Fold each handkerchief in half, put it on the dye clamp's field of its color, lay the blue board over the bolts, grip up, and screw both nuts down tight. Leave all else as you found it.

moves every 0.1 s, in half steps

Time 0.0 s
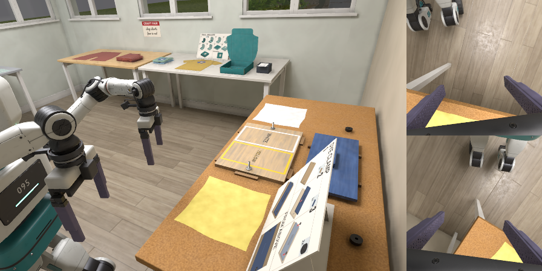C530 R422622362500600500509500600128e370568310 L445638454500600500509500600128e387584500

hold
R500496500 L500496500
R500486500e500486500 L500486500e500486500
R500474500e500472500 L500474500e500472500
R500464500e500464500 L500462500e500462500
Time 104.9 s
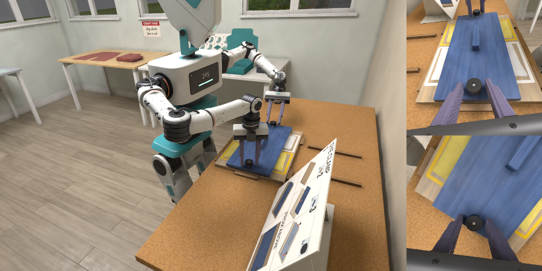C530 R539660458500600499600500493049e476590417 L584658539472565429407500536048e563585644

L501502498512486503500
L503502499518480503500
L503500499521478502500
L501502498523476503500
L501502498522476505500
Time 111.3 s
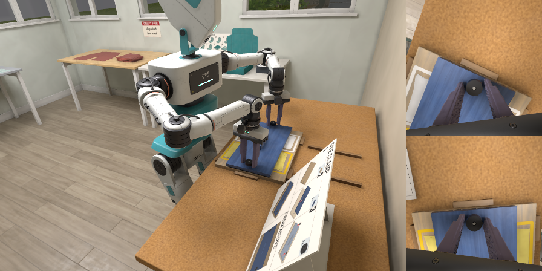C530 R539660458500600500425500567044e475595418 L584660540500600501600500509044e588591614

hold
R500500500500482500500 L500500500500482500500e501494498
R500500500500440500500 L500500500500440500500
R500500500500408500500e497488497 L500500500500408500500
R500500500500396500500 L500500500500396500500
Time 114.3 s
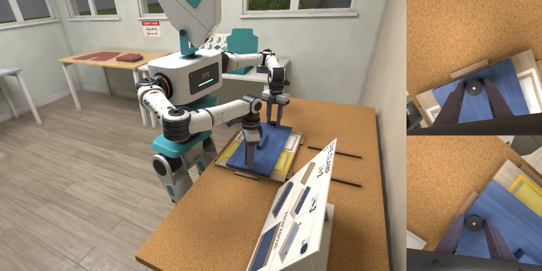C530 R539660458500600500489500599044e475589417 L584660540500600500580500440044e588592615

R500500500498452499500 L500500500502452501500
L500500500
hold
hold
R500500500500500500460 L500500500500500500460
R500500500500500500460 L500500500500500500460
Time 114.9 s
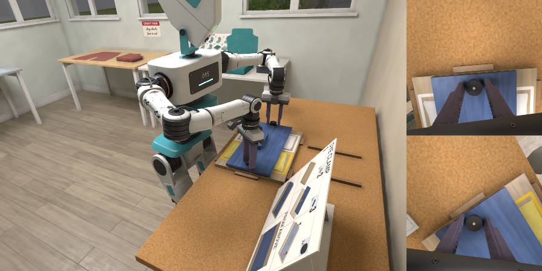C530 R539660458500600499468501595044e475588417 L584660540499600501591501458044e588592614

R500500500500500500460 L500500500500500500460
hold
R500500500500500500490 L500500500500500500490
R500500500500500500490 L500500500500500500490
R500500500500516500490 L500500500500518500490
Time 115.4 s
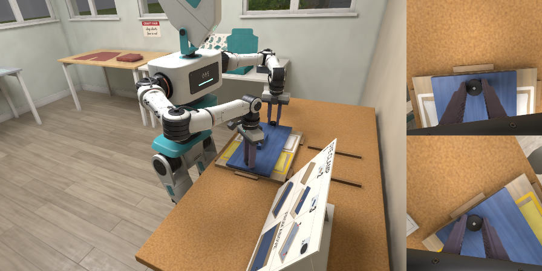C530 R539660458500600499470501595032e475588417 L584660540499600501590501457032e588592614

R500500500500558500500 L500500500500560500500
R500500500500594500500 L500500500500592500500
R500500500500604500500 L500500500498604499500
R500500500500606500500 L500500500498606499500
R500500500501606498500e498496499 L500500500500606500500e501492503
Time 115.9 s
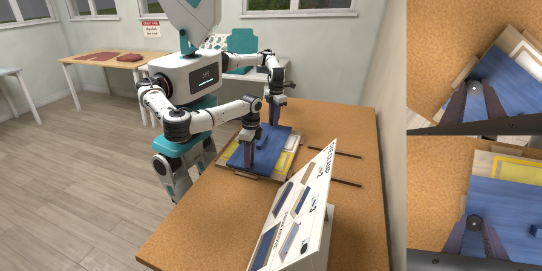C530 R539660458500600499556501583032e476589417 L584660540500600500522500402032e588592615

R500500500501606498500 L500500500500608500500
R500500500500608500500 L500500500499608502500
R500500500500608500500 L500500500499606502500
R500500500500606500500 L500500500500606500500
R500500500500606500500 L500500500500606500500
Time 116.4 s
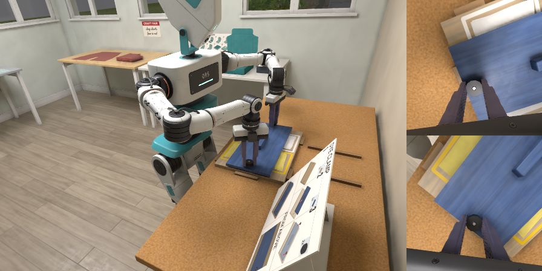C530 R539660458500600500600500495032e476590418 L584660540500600501428500431032e588592614

R500500500501606498500 L500500500500606500500
R500500500501606498500 L500500500500606500500e501490503
R500500500500606500500e502498501 L500500500499608502500
R500500500500608500500 L500500500499608502500
R500500500500608500500 L500500500499606502500
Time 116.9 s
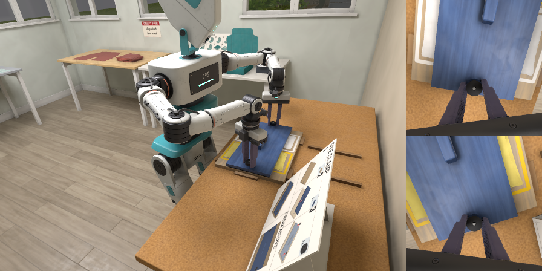C530 R539660458500600500547500412032e475590417 L584661540500600501404500526032e588591614

R500500500500606500500 L500500500499606502500
R500500500498606499500 L500500500499606502500
R500500500498606499500 L500500500500606500500
R500500500500606500500 L500500500500606500500
R500500500500606500500 L500500500500606500500
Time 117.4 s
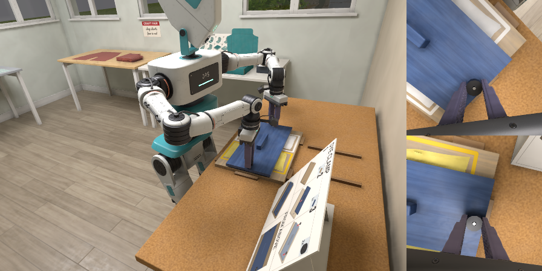C530 R539660458500600500449500414031e475592417 L584661540500600500472500596031e588591615

R500500500500608500500 L500500500499608502500e501492498
R500500500500608500500 L500500500499608502500
R500500500500606500500e500498500 L500500500500606500500
R500500500498606499500 L500500500500606500500
R500500500498606499500 L500500500500606500500
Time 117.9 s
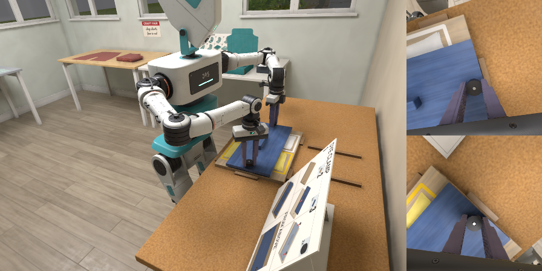C530 R539660458500600500400500499031e475593418 L584661540500600501568500573031e588590614

R500500500500606500500 L500500500500606500500
R500500500500606500500 L500500500499608502500
R500500500500590500500 L500500500500590500500
R500500500500548500500 L500500500500548500500
R500500500500514500500
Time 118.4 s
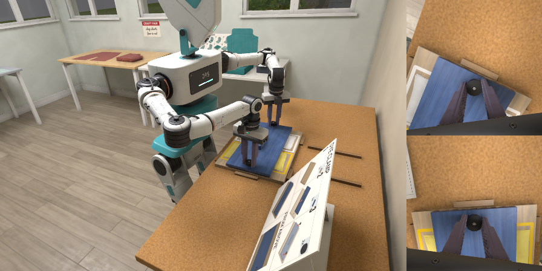C530 R539660458500600500424500565031e475595418 L584661540500600501600500510031e588591614

hold
hold
R500500500500500500513 L500500500500500500513
hold
hold
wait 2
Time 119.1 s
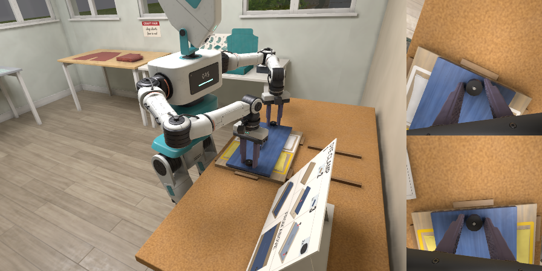C530 R539660458500600500425500566044e475595418 L584661540500600501600500509044e588591614

hold
R500500500500482500500 L500500500500482500500
R500500500500440500500 L500500500500440500500
R500500500500406500500 L500500500500406500500e500494504
R500500500500396500500e499486497 L500500500500396500500
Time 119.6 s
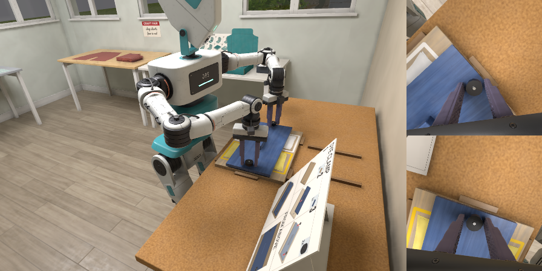C530 R539661458500600500402500521044e475594418 L584661540500600500582500557044e588590614

R500500500500394500500 L500498500500394500500
R500498500500394500500 L500500500500394500500
R500500500500394500500 L500502500500394500500
R500500500500394500500 L500500500500394500500
R500500500500394500500 L500500500500394500500
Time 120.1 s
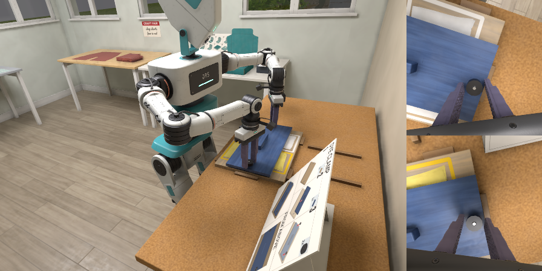C530 R539660458500600500431500427044e475592417 L584661540500600500494500600044e588591615

R500500500500392500500 L500500500500392500500
R500500500500392500500 L500500500500392500500e500494500
R500500500500394500500 L500500500500394500500
R500500500500394500500 L500500500500394500500
R500500500500394500500 L500500500500394500500
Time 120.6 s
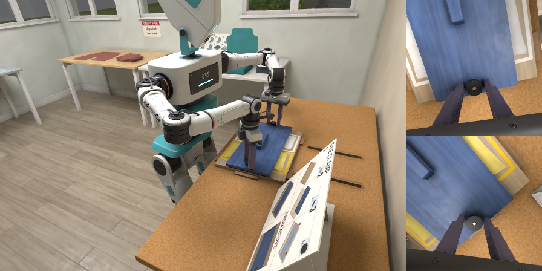C530 R539660458500600499527499404044e475591417 L584661540499600500411499546044e588591615

R500500500500394500500 L500500500500394500500
R500500500500394500500 L500500500500394500500
R500500500500394500500 L500500500500394500500
R500500500499394502500 L500500500500394500500e500496500
R500500500499394502500 L500500500503394499500
